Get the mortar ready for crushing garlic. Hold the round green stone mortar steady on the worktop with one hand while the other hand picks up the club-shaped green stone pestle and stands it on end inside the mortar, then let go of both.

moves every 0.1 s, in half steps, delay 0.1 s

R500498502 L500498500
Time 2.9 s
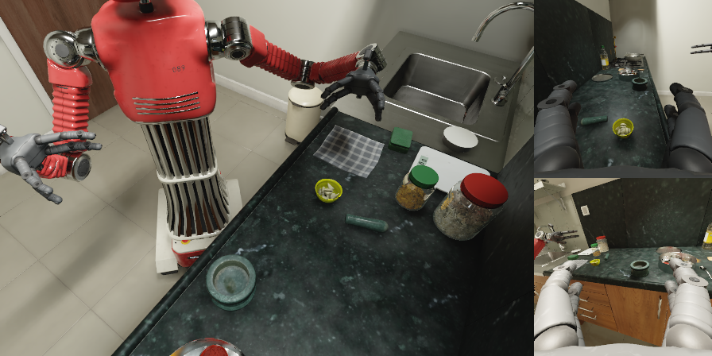C549 R397618358597507476475510404126t518426647i518574647m482574647r482426647e341681418 L557616415458507409410509542126t518574647i518426647m482426647r482574647e540657522

R502500500 L501502496t500496500i500504500m500504500r500496500
R508502497 L504506487500498500500t500493500i500508500m500508500r500492500
R519508491 L509514475502492502500t500490500i500510500m500510500r500490500
R531512488500502502500 L511524464507484505500t500490500i500510500m500510500r500490500
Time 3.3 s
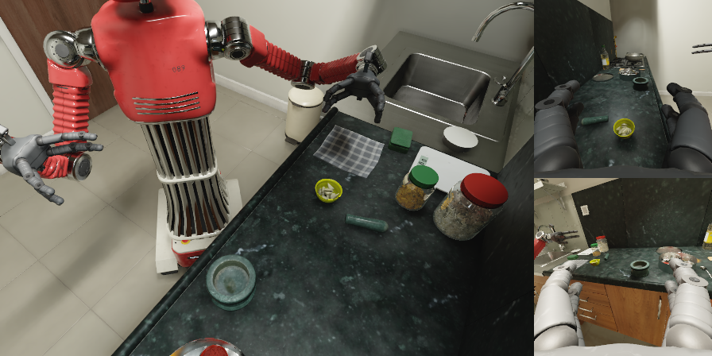C549 R399619358597507476475510404126t518426647i518574647m482574647r482426647e341682418 L558618412460507409409509541120t518568647i518432647m482432647r482568647e540657522

R542518484501502504500 L511528460511476507500t500491500i500510500m500510500r500490500
R552524479501504506500 L509524462513470506500t500494500i500510500m500510500r500490500
R561530475501508508500 L507522467513466508500t500495500i500511500m500511500r500489500
R565532475499510510500 L508518471513466508500t500494500i500511500m500511500r500489500
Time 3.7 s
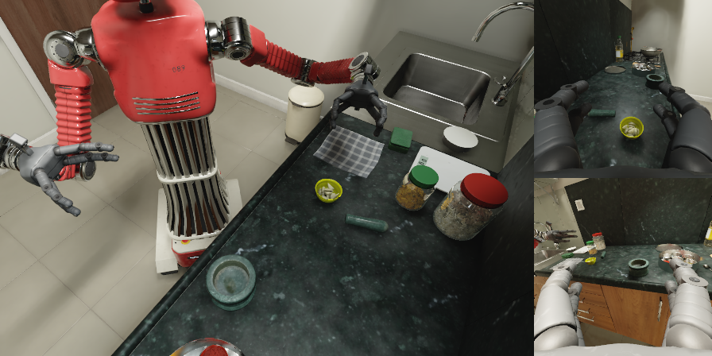C549 R408624353596510474473510404126t518426647i518574647m482574647r482426647e345682418 L560624404476513404403502524096t518557647i518445647m482445647r482555647e540655523

R567532474500510512500e538502497 L508518471513466508500t500493500i500511500m500511500r500489500
R569532472502510512500 L506518471513466508500t500492500i500504500m500504500r500496500
R567532472502510514500 L504518471513466508500t500492500i500505500m500505500r500495500e523452509
R565530473500510514500 L504516471513466508500t500492500i500504500m500504500r500496500
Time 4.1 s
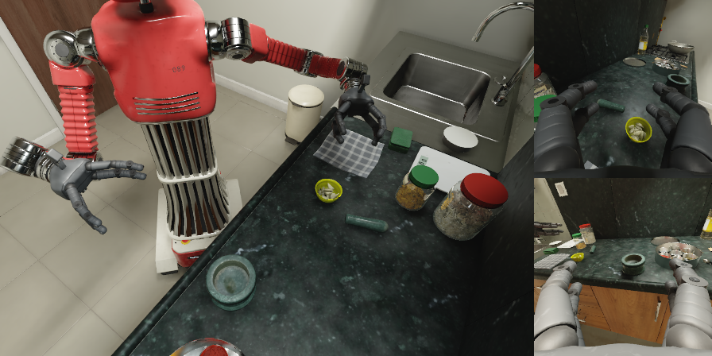C549 R423632347593519467465508407126t518426647i518574647m482574647r482426647e353683418 L563629397500523403400495499077t518548647i518455647m482455647r482545647e543647528

R565530473502512512500 L506514471514466510500t500499500i500508500m500508500r500492500
R569532474502512512500 L510516468514466510500t500487498i500526495m500526495r500475495
R567532474502510512500 L510516470513466508500t500500499i500500499m500500499r500500499
R567532472500510514500 L508516471513464508500t500499500i500495500m500495500r500505500e535478447
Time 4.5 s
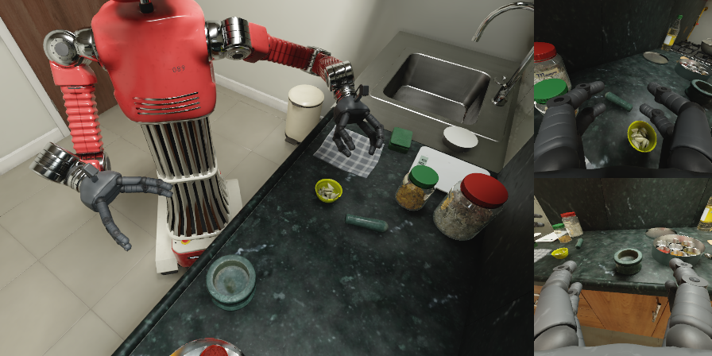C549 R439640340587529460457505410126t518426647i518574647m482574647r482426647e363681415 L565633390524534409405489471050t518538646i518472645m482472645r482529645e550642520

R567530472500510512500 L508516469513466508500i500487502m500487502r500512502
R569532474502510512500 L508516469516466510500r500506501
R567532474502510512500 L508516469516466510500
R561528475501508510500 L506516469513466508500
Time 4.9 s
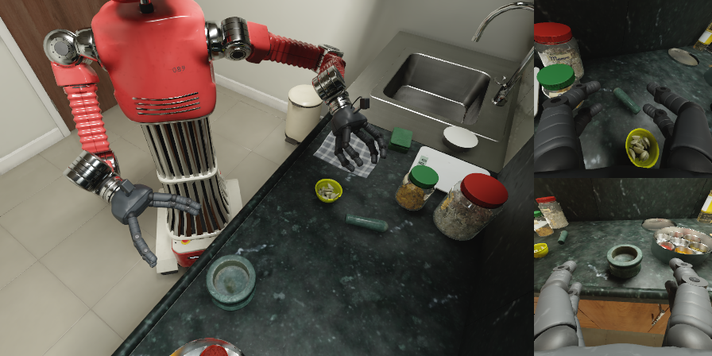C549 R453648333581537454450502413126t518426647i518574647m482574647r482426647e372679413 L567638383543546422416488447065t518541647i518460647m482460647r482540647e559631507

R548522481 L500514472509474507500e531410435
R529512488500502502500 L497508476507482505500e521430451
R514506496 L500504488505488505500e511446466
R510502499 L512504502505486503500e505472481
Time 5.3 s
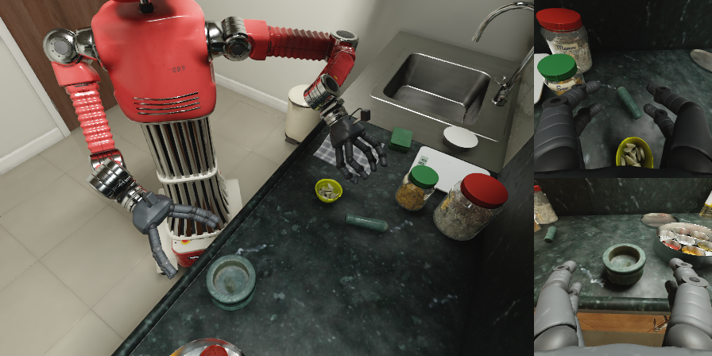C549 R461652330579539453448501414126t518426647i518574647m482574647r482426647e377677412 L568640378552551432426488434065t518541647i518459647m482459647r482541647e564615496

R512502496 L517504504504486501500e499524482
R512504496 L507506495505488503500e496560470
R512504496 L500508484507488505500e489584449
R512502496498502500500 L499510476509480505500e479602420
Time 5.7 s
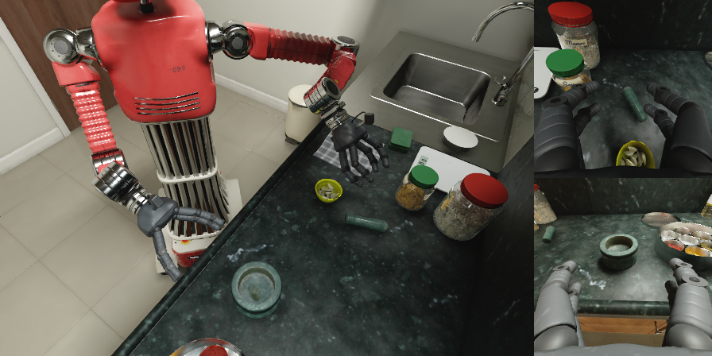C549 R463653329579539453448501414126t518426647i518574647m482574647r482426647e378677412 L570642378557554438432489428065t518541647i518459647m482459647r482541647e564620492

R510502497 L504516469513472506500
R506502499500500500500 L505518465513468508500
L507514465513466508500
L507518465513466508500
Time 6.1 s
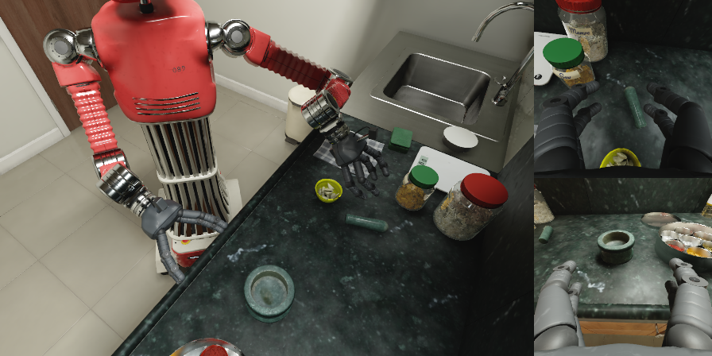C549 R465654328578539452448500415126t518426647i518574647m482574647r482426647e379676412 L571646372564563456449493415065t518541647i518459647m482459647r482541647e558638473

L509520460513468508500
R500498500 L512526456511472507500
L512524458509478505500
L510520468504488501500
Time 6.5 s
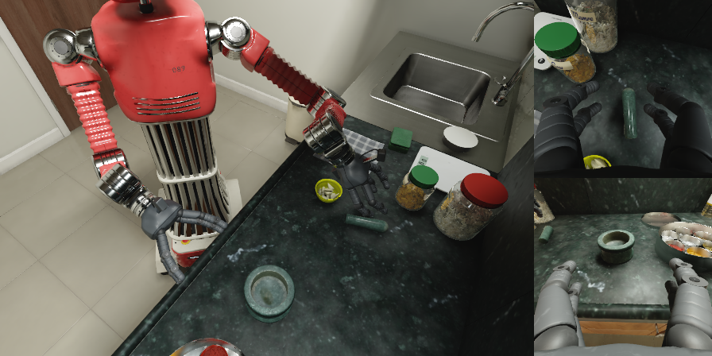C549 R464654328578539452448500415126t518426647i518574647m482574647r482426647e379676412 L573652363568570477469499405065t518541647i518459647m482459647r482541647e550643452

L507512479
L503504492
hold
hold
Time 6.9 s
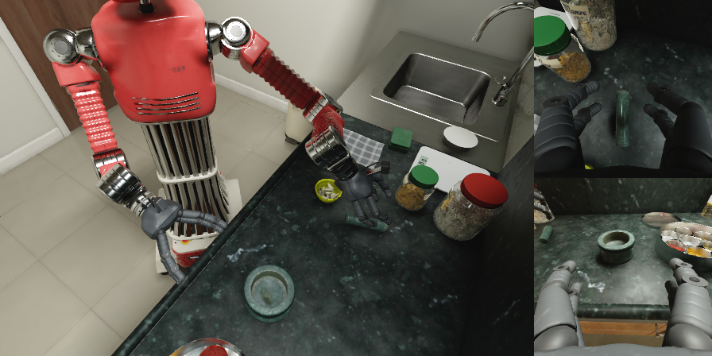C549 R465654328578539452448500415126t518426647i518574647m482574647r482426647e379676412 L575654359569570481472500404065t518541647i518459647m482459647r482541647e546644446

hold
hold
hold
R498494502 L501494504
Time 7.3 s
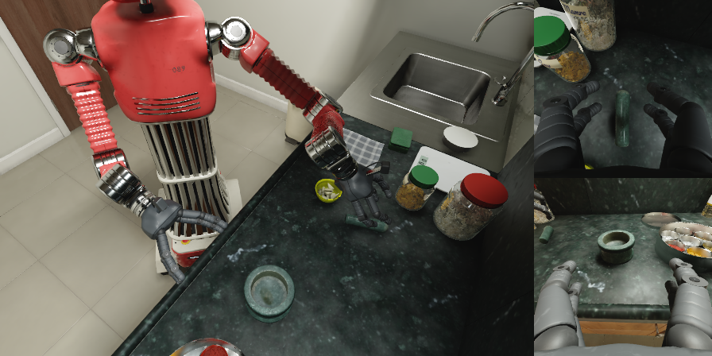C549 R465654328578539452448500415126t518426647i518574647m482574647r482426647e379676412 L575654359569570480472500404065t518541647i518459647m482459647r482541647e546644446

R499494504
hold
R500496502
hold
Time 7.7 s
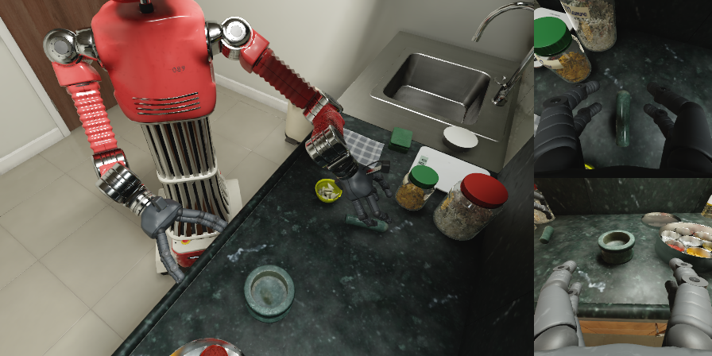C549 R464653329578539452448500415126t518426647i518574647m482574647r482426647e379676412 L575654359569570480472500404065t518541647i518459647m482459647r482541647e546644446

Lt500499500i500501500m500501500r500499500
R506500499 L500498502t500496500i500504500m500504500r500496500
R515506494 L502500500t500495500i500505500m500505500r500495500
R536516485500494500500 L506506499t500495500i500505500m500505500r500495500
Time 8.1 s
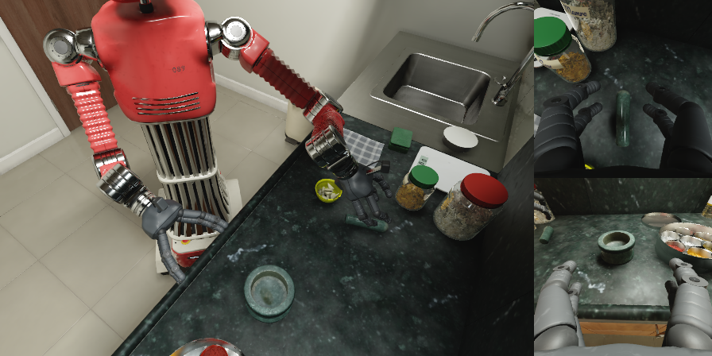C549 R466654328578539452448500415126t518426647i518574647m482574647r482426647e380676412 L575654359569570480472500404059t518537647i518462647m482462647r482538647e546644446

R557526474497488496500 L508510499t500495500i500505500m500505500r500495500
R574534465497486494500 L512516498500498498500t500498500i500502500m500502500r500498500e503500506
R587538461497484494500 L514522496t500494499i500508499m500508499r500492499
R591536459497488496500 L516526496499500496500t500498500i500502500m500502500r500498500
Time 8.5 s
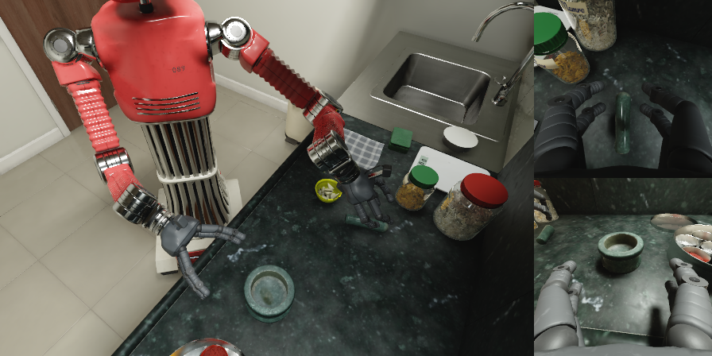C549 R479660322583537458455500411126t518426647i518574647m482574647r482426647e384671409 L577657359569569481473500404052t518534647i518466647m482466647r482534647e546644447

R591532461498494498500e549430459 L516530496t500496499i500505499m500505499r500495499
R578524469e543430462 L514526498498500498500t500501500i500499500m500499500r500501500
R561516473 L510522499
R544510480 L508520499
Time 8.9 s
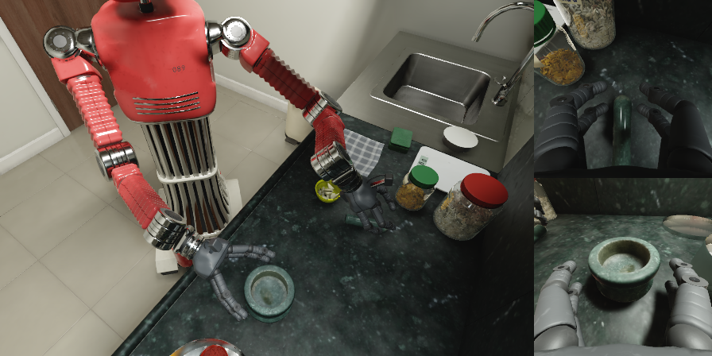C549 R497667314586535462459500409126t518426647i518574647m482574647r482426647e394658400 L580664358570568480473500404045t518531646i518470646m482470646r482530646e546645448

R531504488500500500500t500501500 L506514499e494512501
R518500495t500504500i500496500m500496500r500504500 L504512499e490516499
Rt500505500i500495500m500495500r500505500 L504512501e490518499
Rt500504500 L504510501e490516499
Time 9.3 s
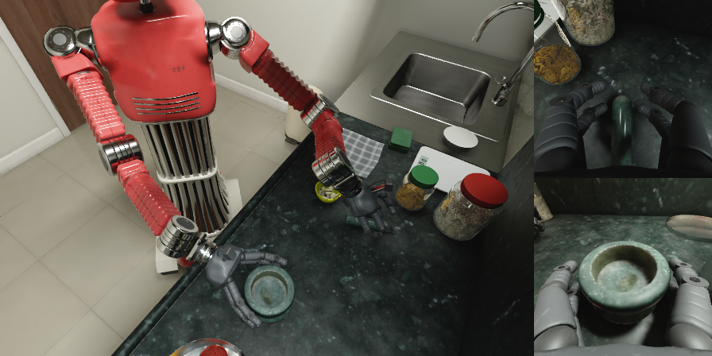C549 R502669311586535462459500409124t518430647i518570647m482570647r482430647e400648398 L582668357570568480473500404047t518532646i518469646m482469646r482531646e544649448

Rt500504500i500496500m500496500r500504500 L500506502e490514497
Ri500496500m500496500r500504500 L500500502e494510499
Rt500503500i500496500m500496500r500504500
Rt500503500i500496500m500496500r500504500
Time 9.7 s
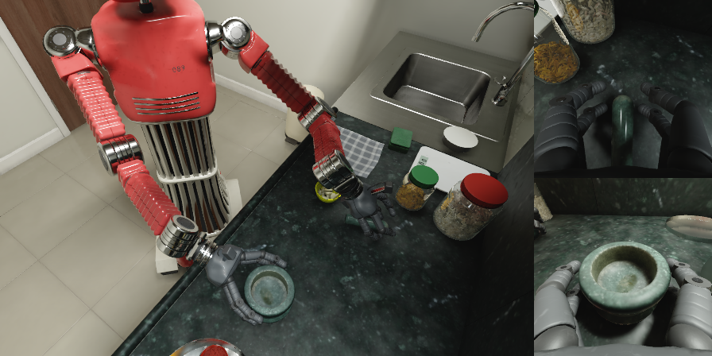C549 R502669311585535462459500409115t518434647i518566647m482565647r482435647e400649398 L582669357570568480473500404047t518532646i518469646m482469646r482531646e543651448

Ri500501500m500496500r500504500
Rt500503500m500496500r500504500
Rt500503500m500496500r500504500
Rt500503500m500501500r500504500
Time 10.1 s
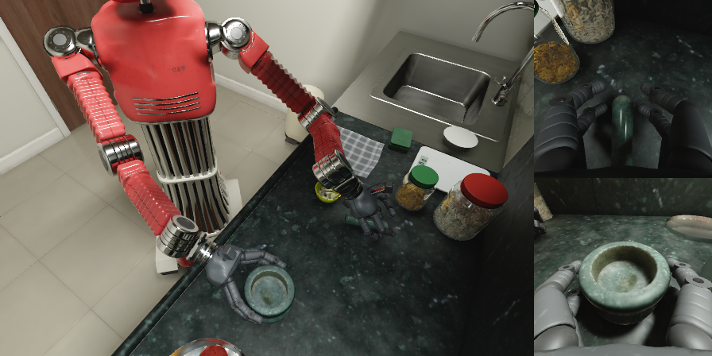C549 R502669311585535462459500409113t518438647i518567647m482561647r482440647e400649398 L582669357570568480473500404047t518532646i518469646m482469646r482531646e543651448

Rt500498500r500504500 Lt500497500i500504500m500504500r500496500
Rr500504500 Lt500493500i500507500m500507500r500493500
Rr500504500 Lt500490500i500510500m500510500r500490500
Rt500503500i500497500m500497500r500502500 Lt500498499i500504499m500504499r500496499
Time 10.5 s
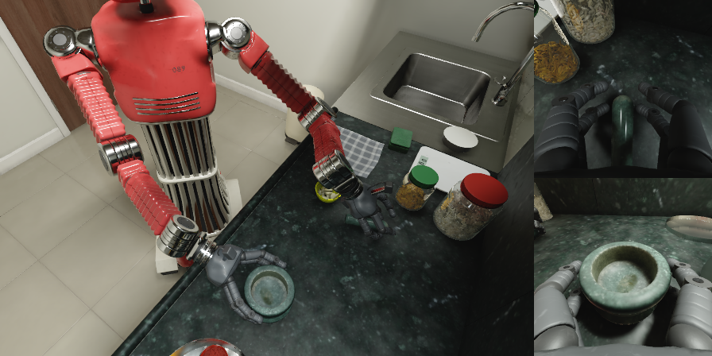C549 R502669311585535462459500409115t518436647i518567647m482563647r482443647e400649398 L582669357570568480473500404037t518527646i518473646m482473646r482527646e543651448

Rt500509501i500489502m500489501r500509501 Lt500501500i500500501m500500501r500500501
Rt500514501i500481503m500482502r500517501 Lt500499500i500501500m500499500r500501500
Rt500514501i500480503m500481502r500519500 Lt500498500i500503499m500503499r500497499
Ri500480503m500485501r500517500 Lt500494499i500510497m500511497r500489497
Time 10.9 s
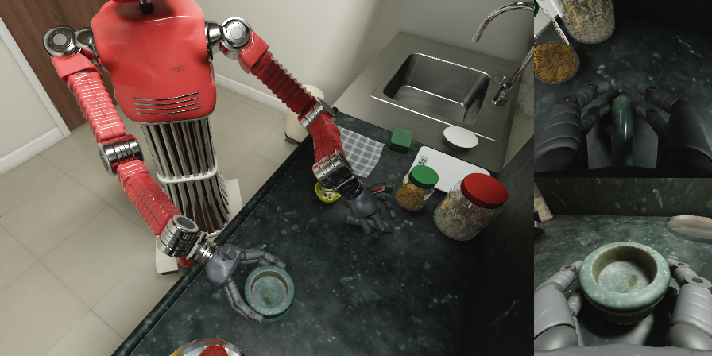C549 R502669311585535462459500409108t518440647i518564647m482557647r482447647e400649398 L582669357570568480473500404032t518524646i518476646m482475647r482525647e543651448

R498498500 Lt500490497i500516495m500517495r500483495
Lt500490497i500515496m500517495r500483495
Lt500494498i500509497
Lt500499499i500502499m500515495r500485495
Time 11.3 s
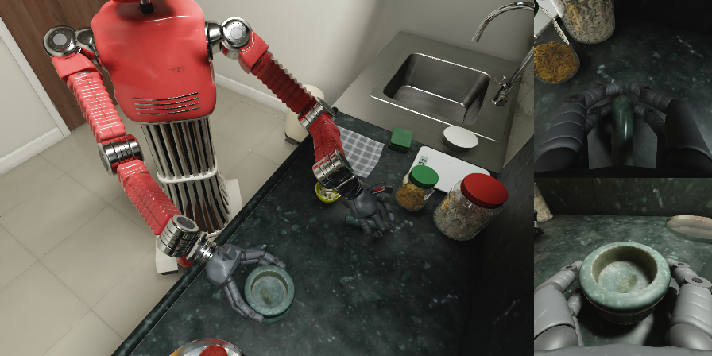C549 R502669311585535462459500409108t518440647i518564647m482557647r482447647e400649398 L582669357570568480473500404006t518514643i518492642m482478646r482523646e543651448

L498496500t500502501i500498501m500513496r500486496
L494496501t500500501i500499500m500516495r500484495
L494496503t500499500i500501500
hold
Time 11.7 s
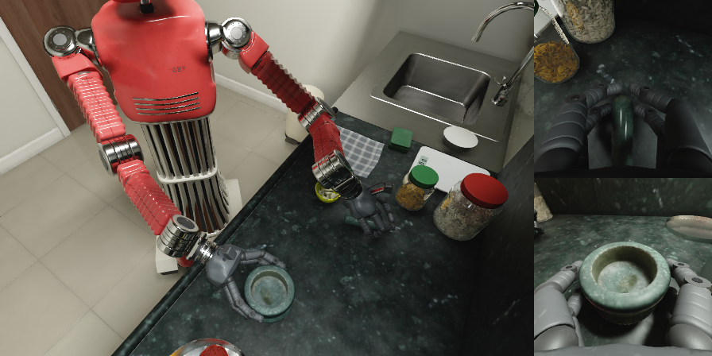C549 R502669311585535462459500409108t518440647i518564647m482557647r482447647e400649398 L581669357570568480473500404006t518514644i518492642m482478646r482523646e543651448

hold
hold
hold
hold
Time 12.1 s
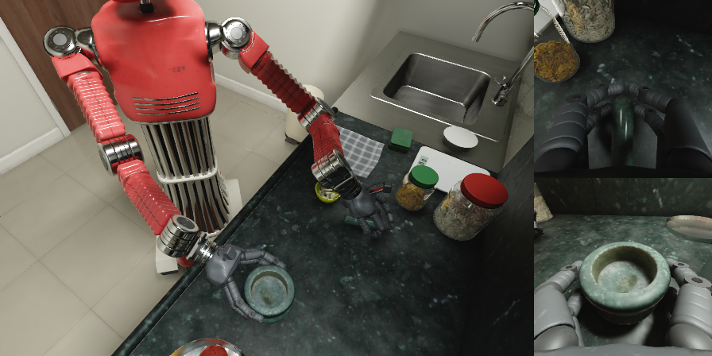C549 R502669311585535462459500409108t518440647i518564647m482557647r482447647e400649398 L581669357570568480473500404004t518513643i518493641m482478646r482523646e543651448

hold
hold
hold
hold
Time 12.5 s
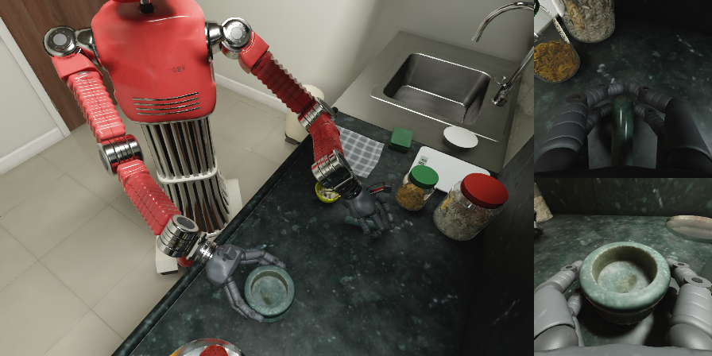C549 R502669311585535462459500409108t518440647i518564647m482557647r482447647e400649398 L581669357570568480473500404004t518513643i518493641m482478646r482523646e543651448

hold
hold
hold
L494486501r500483495
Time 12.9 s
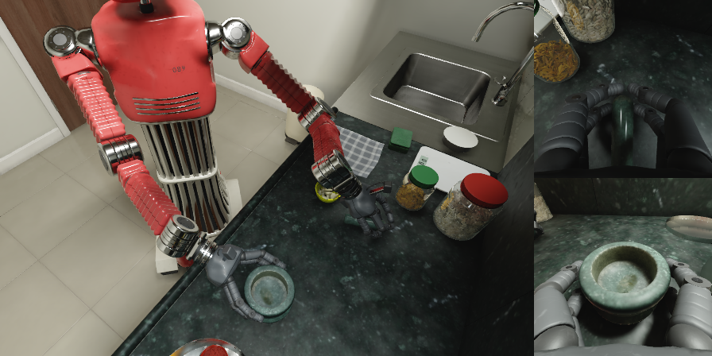C549 R502669311585535462459500409108t518440647i518564647m482557647r482447647e400649398 L581669357571568480473500404004t518513643i518493641m482478646r482523646e543651448

L490470503i500501499m500517494r500482494
L481448507
L467434511t500499500
L449430513500502500500
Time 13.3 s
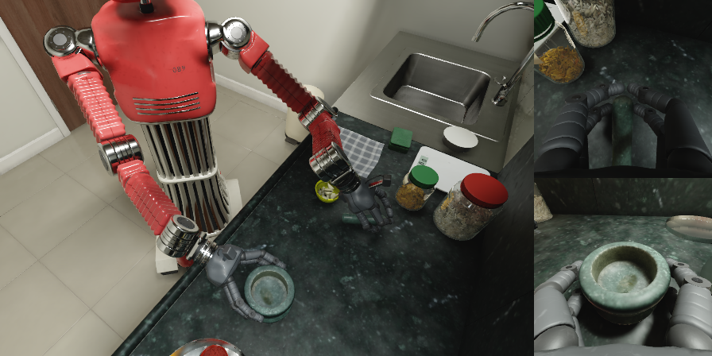C549 R502669311585535462459500409108t518439647i518564647m482557647r482447647e400649398 L579662358571568480473500404003t518513643i518494641m482478646r482522646e543650447

L437434515500506498500e501486490
L436446503499518496500r500483494e504488497
L444456488499530496500e506492501
L448464477497536494500e507496505
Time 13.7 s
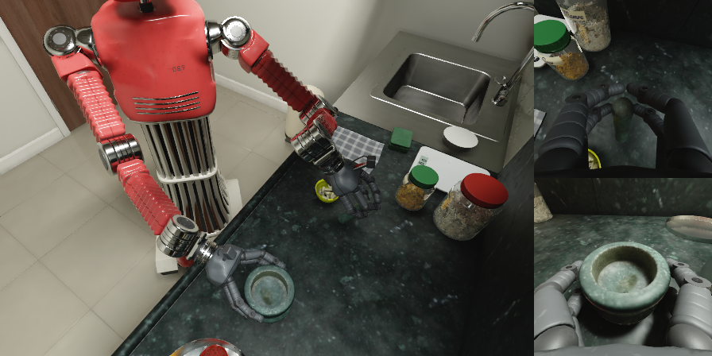C549 R502669311585535462459500409108t518439647i518564647m482557647r482447647e400648398 L565649358569566471461500408002t518512643i518494641m482478646r482522646e544647446

L456468474497536492500
L460470475495538491500
L460470475493538491500
L460470475493538491500
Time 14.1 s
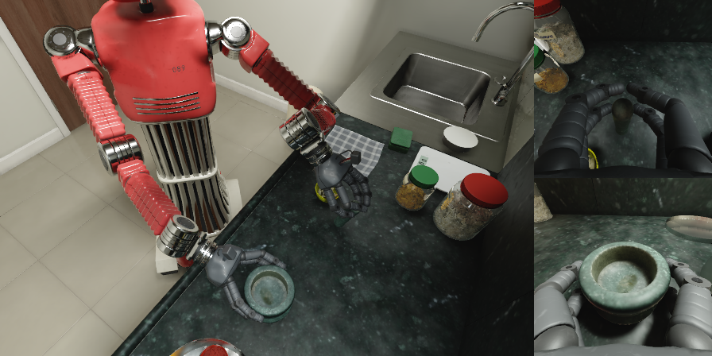C549 R502669311585535462459500409108t518439647i518564647m482557647r482447647e400648398 L555643352562560450437500422002t518512643i518494641m482478646r482522646e545647448

L462470475493536493500
L462470475491536493500e515492518
L460472475489538493500
L460472475489538493500
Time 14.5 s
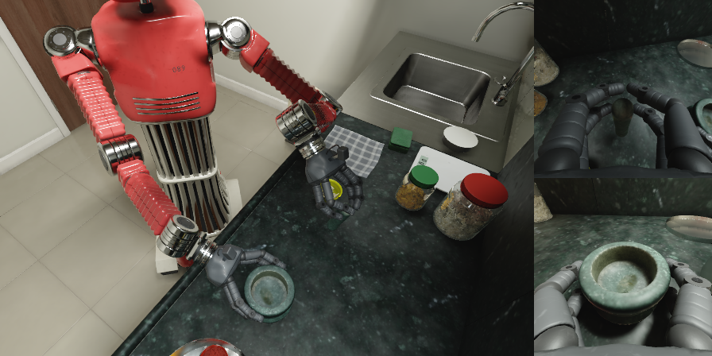C549 R502669311585535462459500409108t518439647i518564647m482557647r482447647e400648398 L548638346551554433420500439002t518512643i518494641m482478646r482522646e547646450

L462472477489536493500
L462474475489536495500
L462476473489538495500
L462478473487538496500
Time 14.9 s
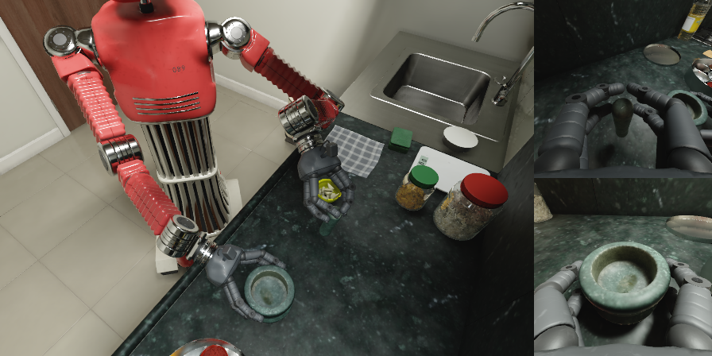C549 R502669311585535462459500409108t518439647i518564647m482557647r482447647e400648398 L538632340530546416406500466002t518512643i518494641m482478646r482522646e549645454

L462480473488538498500
L462482473488538498500e510490513
L464484471488538498500
L463488469488538500500
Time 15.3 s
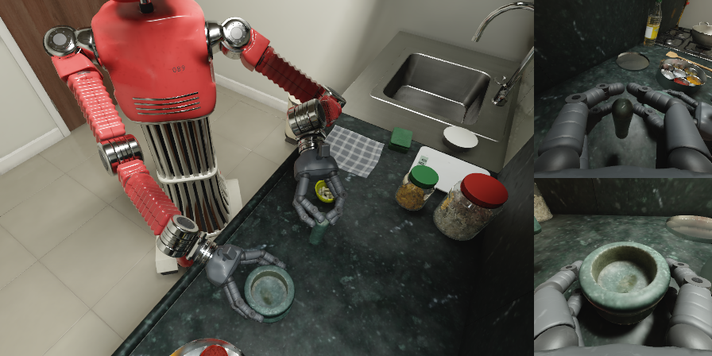C549 R502669311585535462459500409108t518439647i518564647m482557647r482447647e400648398 L529629333506537407400500494002t518512643i518494641m482478646r482522646e551644456

L461490469488538502500
L461492469488536502500
L463494469488536502500
L463496467488538502500
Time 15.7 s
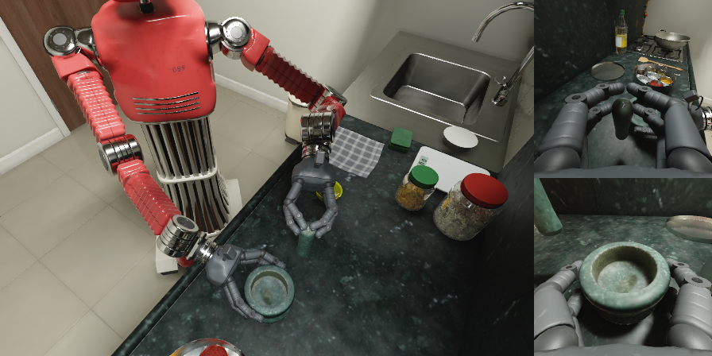C549 R502669311585535462459500409108t518439647i518564647m482557647r482447647e400648398 L520628326480529406402500521002t518512643i518494641m482478646r482522646e550643454

L465496467488538504500
L467500466490536503500
L465502465492536503500
L460502461492534503500
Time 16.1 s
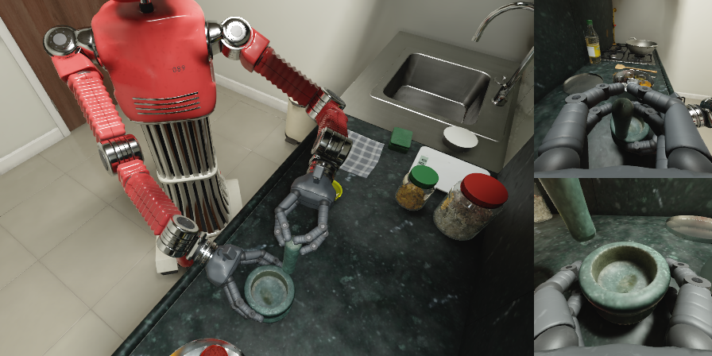C549 R502669311585535462459500409108t518439647i518564647m482557647r482447647e400648398 L513628319458523412410500543002t518512643i518494641m482478646r482522646e548642449

L458502461494530503500
L463500469496520501500
L475498481498508500500
L487498492
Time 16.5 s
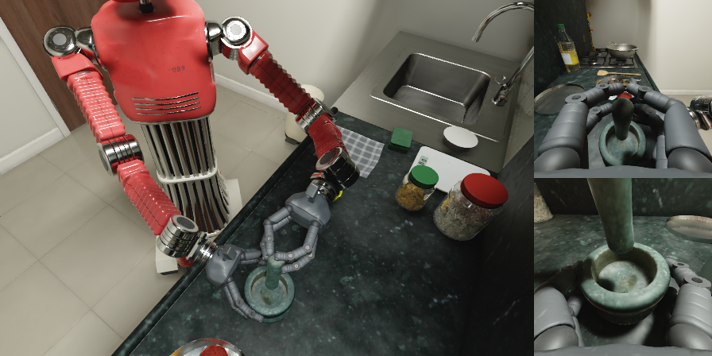C549 R502669311585535462459500409108t518439647i518564647m482557647r482447647e400648398 L505629311442519421419500559002t518512643i518494641m482478646r482522646e539644436

hold
hold
hold
hold
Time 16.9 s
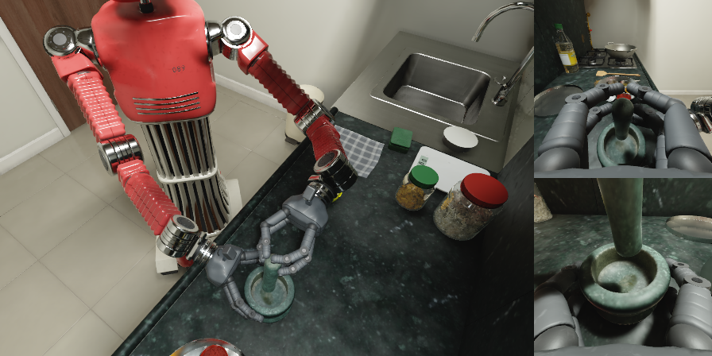C549 R502669311585535462459500409108t518439647i518564647m482557647r482447647e400648398 L504629311442519421419500559002t518512643i518494641m482478646r482522646e538644435

hold
hold
Rt500514502i500482503m500487502
hold
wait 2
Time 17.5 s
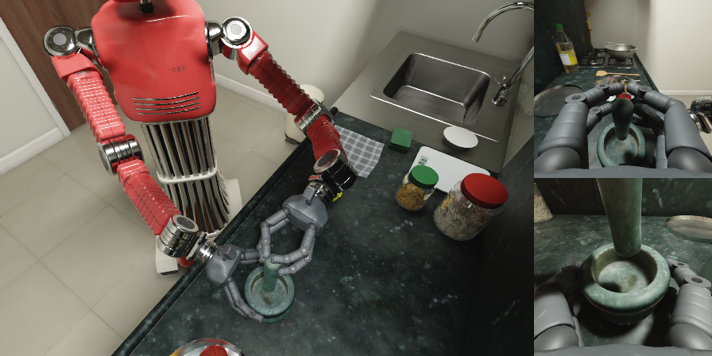C549 R502669311585535462459500409108t518439647i518564647m482557648r482447647e400648398 L504629311442519421419500559002t518512643i518494641m482478646r482522646e539644436

hold
hold
hold
hold
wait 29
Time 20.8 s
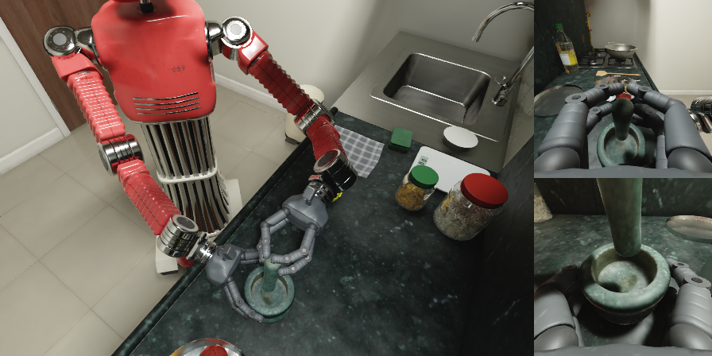C549 R502669311585535462459500409108t518439647i518564647m482557648r482447647e400648398 L504629311442519421419500559002t518512643i518494641m482478646r482522646e539644436

hold
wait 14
L498506500502500498500
Rt500515502m500488501 L495520497505500495500
L493536495513500490500
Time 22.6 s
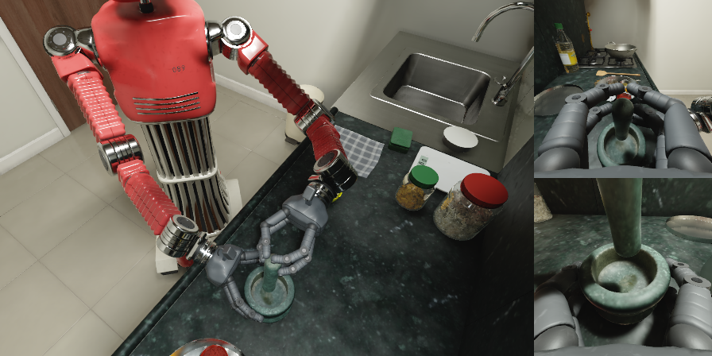C549 R502669311585535462459500409108t518439647i518564647m482557648r482447647e400648398 L504631311442520421419500559002t518512643i518494641m482478646r482522646e538644435

L493546495516500488500
L495546497513500492500
L498538498
L498528500
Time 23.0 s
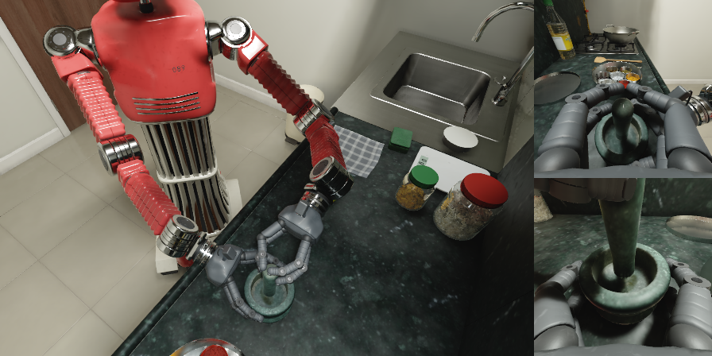C549 R502669311585535462459500409108t518440647i518564647m482557648r482447647e400648398 L503640310444530423419500559002t518512643i518494641m482478646r482522646e538644434

L500518502
L500508502
hold
hold
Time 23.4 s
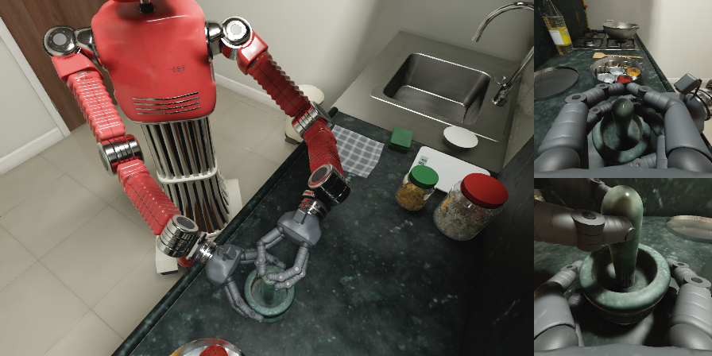C549 R502669311585535462459500409108t518440647i518564647m482557648r482447647e400648398 L503645310444531423419500559002t518512643i518494641m482478646r482522646e537646434

hold
hold
hold
hold
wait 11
